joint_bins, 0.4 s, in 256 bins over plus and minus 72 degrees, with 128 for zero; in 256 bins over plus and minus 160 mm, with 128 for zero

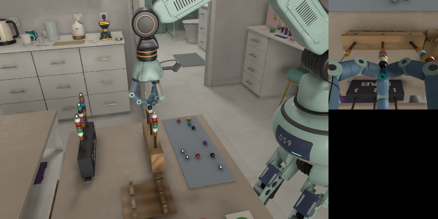R joints 21 30 78 4 63 -66, 523 -205 189, 1 0 -100, 73 68 1, 9, tips 0 -13 131, 11 6 131, -11 6 132. Torso joints 254. Base. Camera 816 456 562, -41 -78 -48, -88 48 -3

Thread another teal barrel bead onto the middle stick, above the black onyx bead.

128 128 129 128 127 128 0 128 128 128 129 127 129 128 128 128 128 128 128 128
